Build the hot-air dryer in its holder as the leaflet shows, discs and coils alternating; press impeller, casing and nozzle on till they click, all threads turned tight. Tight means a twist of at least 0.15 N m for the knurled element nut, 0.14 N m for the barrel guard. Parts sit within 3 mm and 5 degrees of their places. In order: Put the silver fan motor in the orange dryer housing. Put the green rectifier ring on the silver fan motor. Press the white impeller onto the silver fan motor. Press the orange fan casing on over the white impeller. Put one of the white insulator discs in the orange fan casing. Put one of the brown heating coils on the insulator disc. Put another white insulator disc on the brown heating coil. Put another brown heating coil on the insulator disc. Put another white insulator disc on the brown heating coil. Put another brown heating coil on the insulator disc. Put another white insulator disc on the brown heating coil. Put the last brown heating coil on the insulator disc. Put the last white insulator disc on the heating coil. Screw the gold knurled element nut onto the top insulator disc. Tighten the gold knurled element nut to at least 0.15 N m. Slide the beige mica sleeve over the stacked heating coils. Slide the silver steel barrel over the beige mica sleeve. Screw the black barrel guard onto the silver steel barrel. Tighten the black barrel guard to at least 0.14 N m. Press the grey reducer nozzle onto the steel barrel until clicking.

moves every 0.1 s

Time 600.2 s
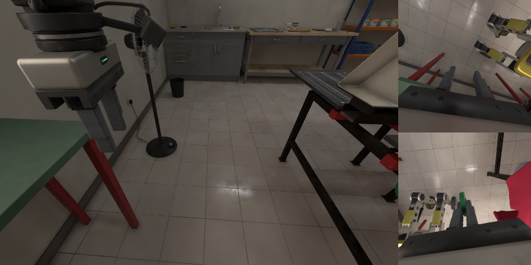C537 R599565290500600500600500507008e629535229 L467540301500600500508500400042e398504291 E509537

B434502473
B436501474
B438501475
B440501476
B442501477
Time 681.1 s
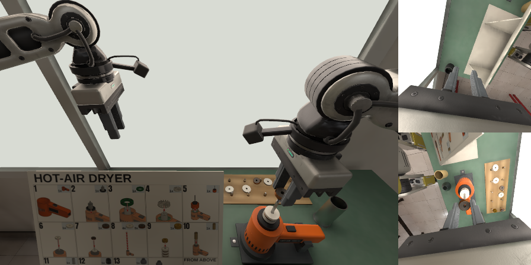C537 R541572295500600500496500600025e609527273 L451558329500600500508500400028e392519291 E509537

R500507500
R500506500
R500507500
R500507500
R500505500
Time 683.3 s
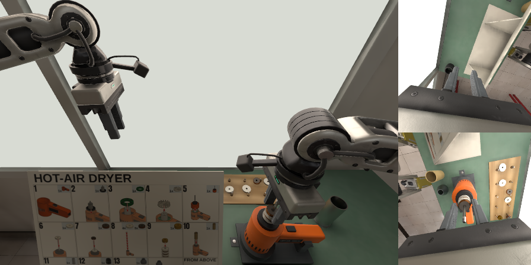C537 R542588295500600499496501600034e610535272 L451558329500600500508500400028e392519291 E509537

R501466501500500500505
R501455502
R502451504
R505450510e495473501
R509456518
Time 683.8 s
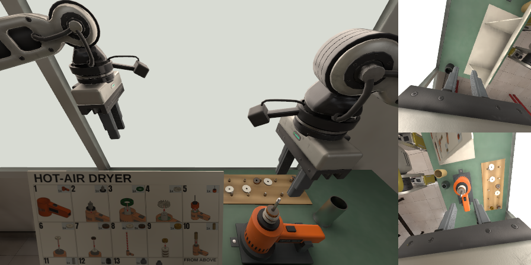C537 R543563298500600500496500600039e609524272 L451558329500600500508500400028e392519291 E509537

R514478528
R518502536
R520523537
R518536534
R516543530
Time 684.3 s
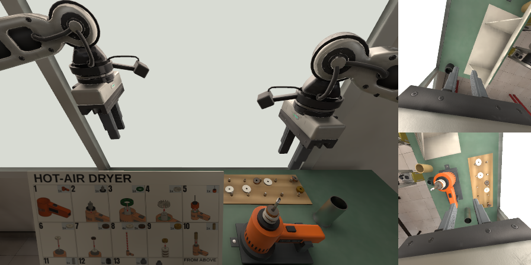C537 R553570316500600499496501600039e609526273 L451558329500600500508500400028e392519291 E509537

R514544529
R513545527
R513546526
R513546526
R513547526
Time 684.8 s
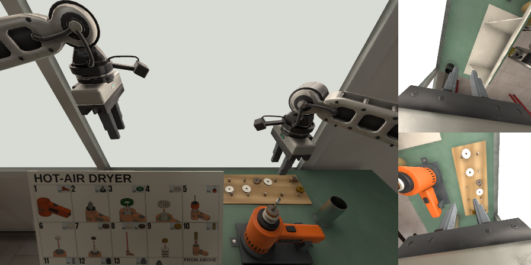C537 R560594331500600499496501600039e607537275 L451558329500600500508500400028e392519291 E509537

R513547525e490516507
R513547524
R512547523
R511547521
R508541516
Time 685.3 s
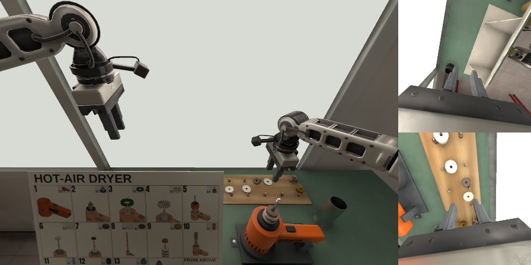C537 R567619343500600499496501600039e599547280 L451559329500600500508500400028e392519291 E509537

R505532510
R502518505
hold
hold
hold
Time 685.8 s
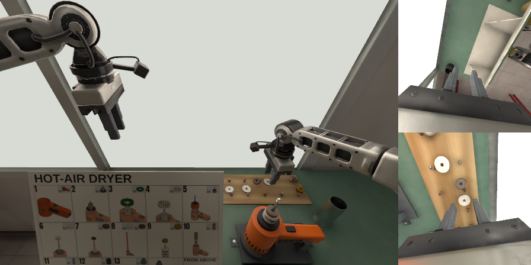C537 R568625345500600500496500600039e596551281 L451559329500600500508500400028e392519291 E509537

R500512499
R500522499
R500518499
R500508500
hold
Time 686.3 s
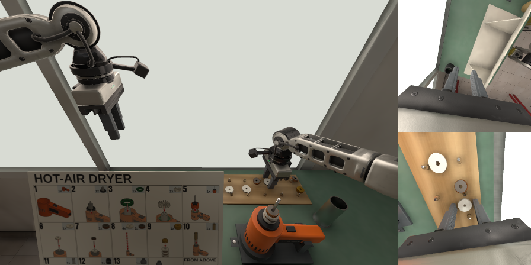C537 R568632344500600500496500600039e594555281 L451559329500600500508500400028e392519291 E509537

hold
R500500501500500500496
hold
R500500500500500500496
hold
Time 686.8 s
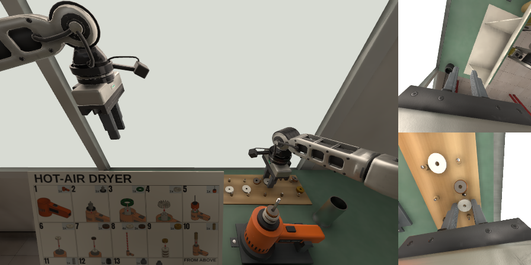C537 R568632345500600500496500600030e594555281 L451559329500600500508500400028e392519291 E509537

R500500500500500500496
R500500500
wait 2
R499486497
R496471492
R492461485
R489459478
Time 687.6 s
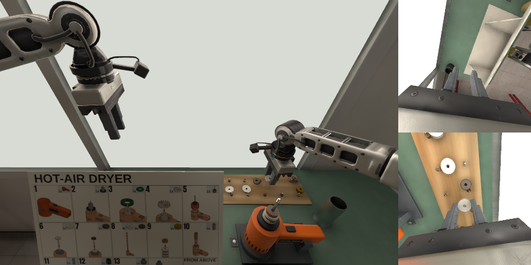C537 R566621341500600500496500600030e599550279 L451559329500600500508500400028e392519291 E509537

R488459475
R486460473
R485461472
R485461471
R485461471
